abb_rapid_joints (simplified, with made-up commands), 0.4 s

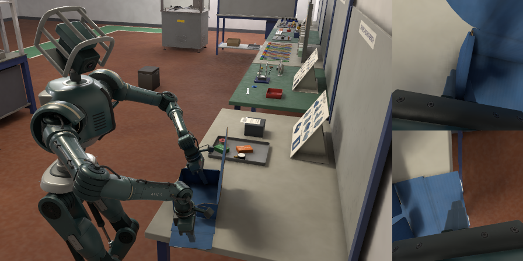R joints 81 51 -108 89 83 -54 40, 512 -275 38, 17 11 -98, 3 -99 -10, 0. L joints 68 32 -96 95 44 -66 75, 520 124 23, 42 0 -91, 1 -100 0, 9. Torso joints 429. Base. Camera 631 -1226 903, -11 90 -42, 99 12 1
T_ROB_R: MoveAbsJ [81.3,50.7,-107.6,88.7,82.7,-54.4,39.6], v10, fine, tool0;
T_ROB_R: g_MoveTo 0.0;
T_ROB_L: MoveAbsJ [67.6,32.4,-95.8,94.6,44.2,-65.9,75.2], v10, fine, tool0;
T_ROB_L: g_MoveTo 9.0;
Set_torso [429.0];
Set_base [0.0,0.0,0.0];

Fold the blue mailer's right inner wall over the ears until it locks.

T_ROB_R: MoveAbsJ [72.9,56.2,-99.1,78.6,105.8,-50.0,12.9], v150, fine, tool0;
T_ROB_L: MoveAbsJ [66.1,32.1,-96.6,93.3,41.7,-63.7,76.0], v30, fine, tool0;
T_ROB_L: g_MoveTo 0.1;
Set_torso [428.0];
